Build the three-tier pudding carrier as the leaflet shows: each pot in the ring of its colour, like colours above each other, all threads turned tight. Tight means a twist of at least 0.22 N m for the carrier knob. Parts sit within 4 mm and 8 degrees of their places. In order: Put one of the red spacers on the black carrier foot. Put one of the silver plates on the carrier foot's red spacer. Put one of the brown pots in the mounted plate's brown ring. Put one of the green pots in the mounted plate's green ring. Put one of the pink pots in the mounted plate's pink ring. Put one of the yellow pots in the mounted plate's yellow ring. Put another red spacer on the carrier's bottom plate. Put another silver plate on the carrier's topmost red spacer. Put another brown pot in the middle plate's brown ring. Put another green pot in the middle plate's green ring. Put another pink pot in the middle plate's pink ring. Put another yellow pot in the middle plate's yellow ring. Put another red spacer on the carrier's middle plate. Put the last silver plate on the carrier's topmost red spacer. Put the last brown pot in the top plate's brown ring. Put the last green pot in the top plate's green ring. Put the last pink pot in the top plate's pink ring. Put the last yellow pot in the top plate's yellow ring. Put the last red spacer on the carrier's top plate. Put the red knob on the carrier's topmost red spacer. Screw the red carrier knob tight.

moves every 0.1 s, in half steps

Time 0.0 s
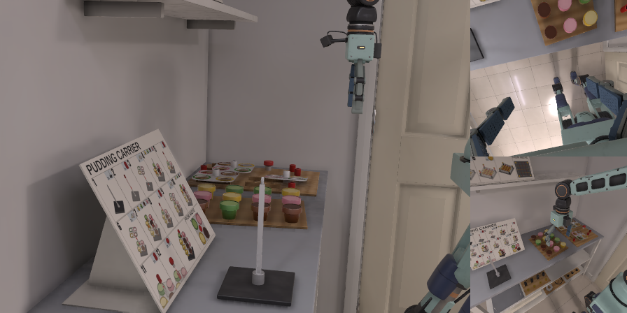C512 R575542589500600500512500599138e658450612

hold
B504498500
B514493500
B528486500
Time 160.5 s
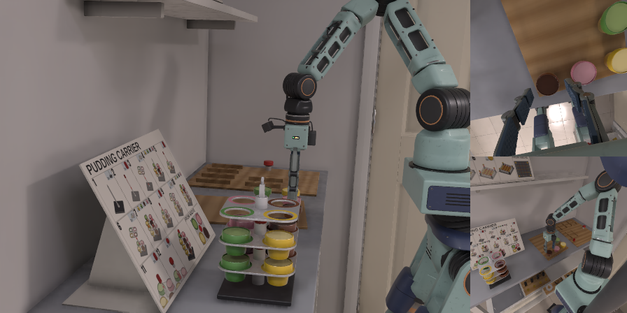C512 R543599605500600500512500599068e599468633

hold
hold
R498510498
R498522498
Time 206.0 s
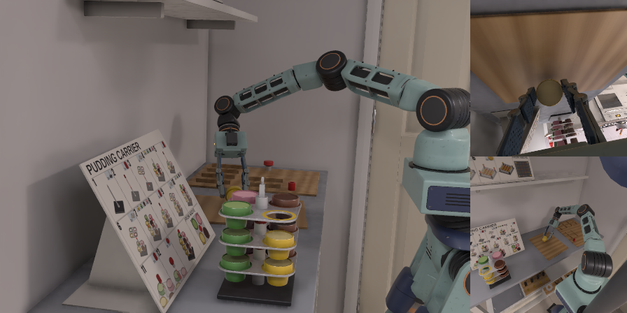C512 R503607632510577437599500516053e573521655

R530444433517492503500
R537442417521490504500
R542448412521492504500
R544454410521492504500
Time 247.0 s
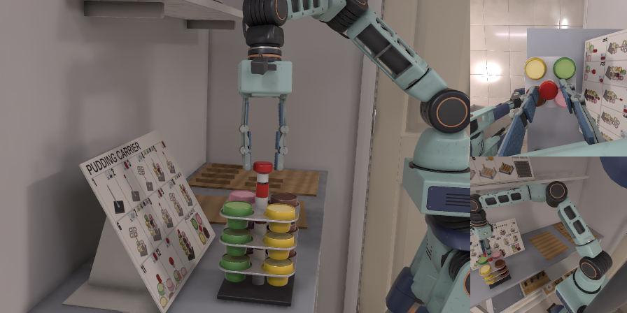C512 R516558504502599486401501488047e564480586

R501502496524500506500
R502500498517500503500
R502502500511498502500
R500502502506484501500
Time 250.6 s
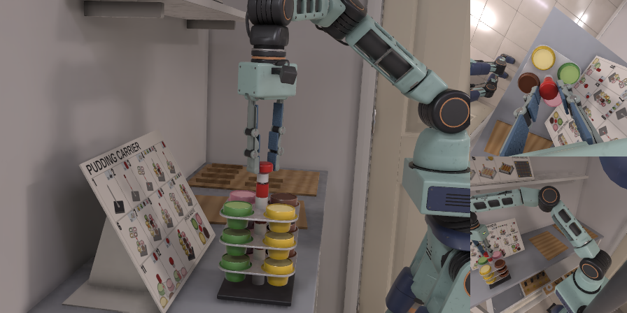C512 R516558503500600500416500445037e562484578

R502500500498604500500e517480491
R502500500500604502500
R502500500500604500500
R502500500500604500500e516484489
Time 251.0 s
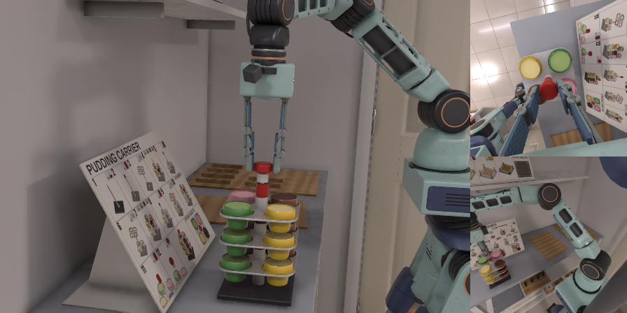C512 R516558503500600500402500521037e566480576

R502500500498604500500
R502500498498602500500
R504500497500602500500
R504500497500604500500e515490485
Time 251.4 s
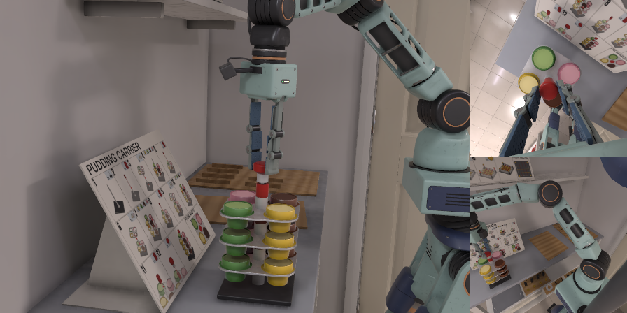C512 R516558504500600500446500584037e570476573

R504500497500604500500
R504500497498604500500
R504500497498602500500
R504500497498602498500
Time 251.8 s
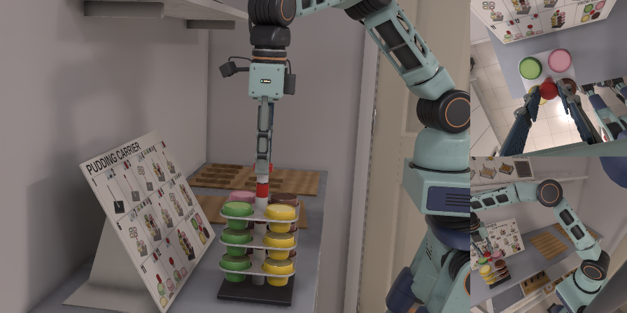C512 R516558504499600501522500598037e573474569

R504500497498604498500
R504500497498602500500e512492489
R504500497498600500500
R504498497498592500500
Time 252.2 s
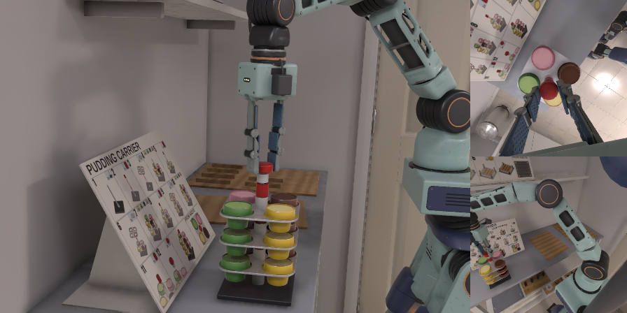C512 R516558504500600500585500553037e576472566

R503498495500580500500
R503500495500562500500
R503500495500544500500
R504500497500522500500
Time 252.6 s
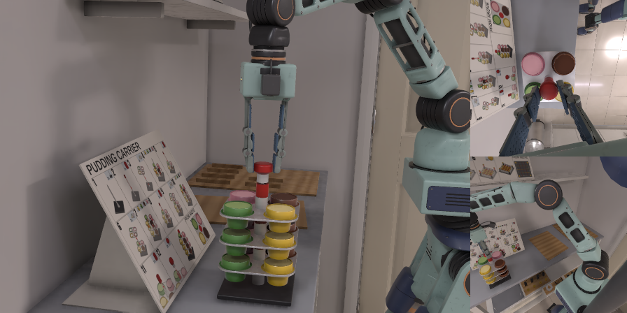C512 R516558504500600501600500507037e578472563

hold
hold
R503500495498498500510
hold
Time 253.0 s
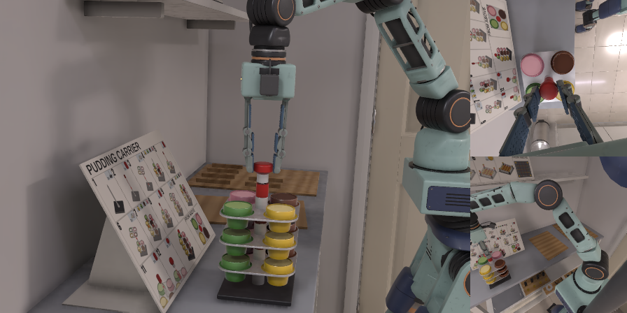C512 R516558504500600500600500504038e579471563

hold
hold
R500500502500496500500
R500500502500484500500
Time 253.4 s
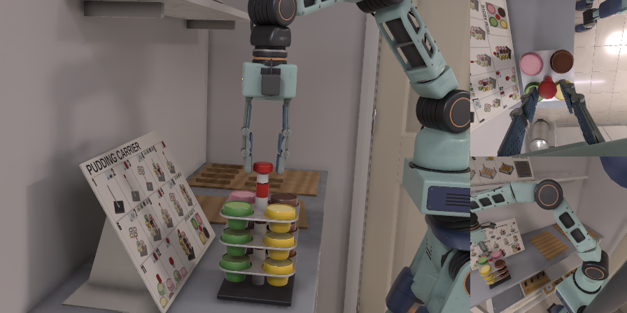C512 R517558503500600500600500505047e579471564

R500498500500466500500
R500500500502446500500
R498500500502430500500
R500500500500412500500e483508518
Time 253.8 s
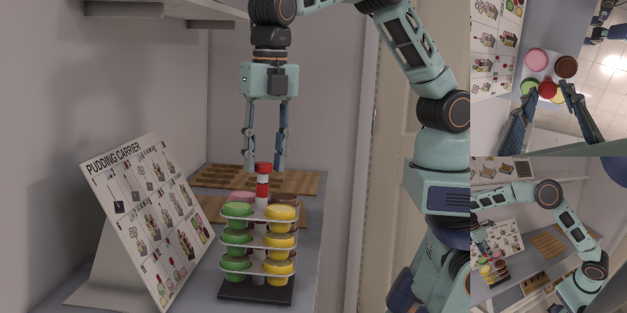C512 R517558503500600500591500542047e577472565

R500500500500402500500
R500502502500398500500
R500500500502398500500
R500500500502398500500
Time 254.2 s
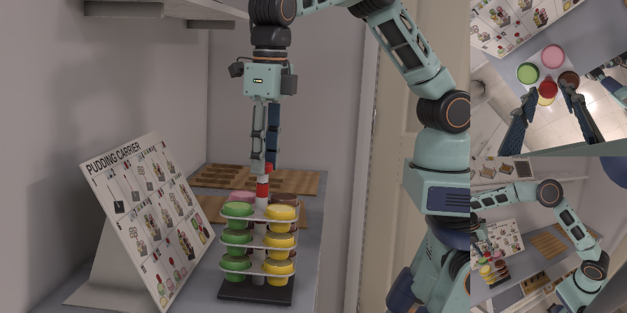C512 R517558503500600500535500594047e574473569

R498500500500400500500e479512518
R498500500500396500500
R498500500502398500500
R502500500502398500500
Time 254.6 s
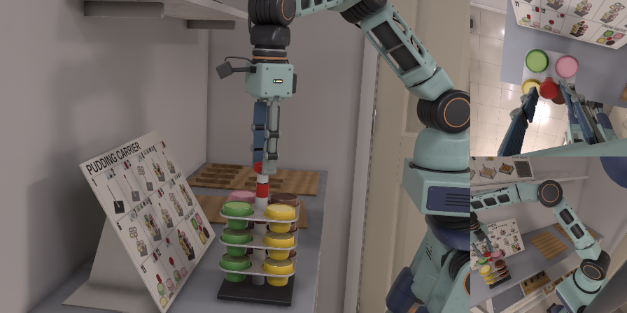C512 R516558503500600500459500591047e570476572

R500500500500398500500
R498500502500398500500e479516518
R500502500502398500500
R500502500502398500500
